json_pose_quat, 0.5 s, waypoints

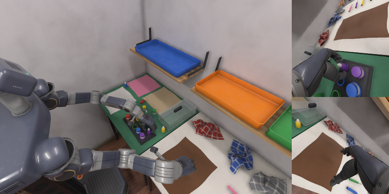R 479 -432 162, 0 0 -100, 100 0 0, 96, tips 15 -12 123, 21 106 124, 4 106 125, -13 107 122, -28 104 102. L 526 -100 54, -1 -2 -100, -71 71 0, 34, tips 15 -22 124, 24 -72 125, 6 -71 125, -10 -40 64, -21 -39 59. Base. Camera 233 -584 915, 37 62 -69, 82 -56 -6
{"right": {"position": [0.479, -0.432, 0.162], "rotation": [0.001, -0.707, -0.707, 0.001], "gripper": 0.096, "thumb": [0.015, -0.012, 0.123], "index": [0.021, 0.106, 0.124], "middle": [0.004, 0.106, 0.125], "ring": [-0.013, 0.107, 0.122], "little": [-0.028, 0.104, 0.102]}, "left": {"position": [0.526, -0.100, 0.054], "rotation": [0.010, 0.382, -0.924, 0.005], "gripper": 0.034, "thumb": [0.015, -0.022, 0.124], "index": [0.024, -0.072, 0.125], "middle": [0.006, -0.071, 0.125], "ring": [-0.010, -0.040, 0.064], "little": [-0.021, -0.039, 0.059]}, "base": [0.000, 0.000, 0.000]}

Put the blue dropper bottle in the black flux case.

{"left": {"position": [0.526, -0.100, 0.064], "gripper": 0.044, "thumb": [0.015, -0.017, 0.124], "index": [0.023, -0.076, 0.125], "middle": [0.006, -0.076, 0.125], "ring": [-0.010, -0.040, 0.066], "little": [-0.021, -0.039, 0.060]}}
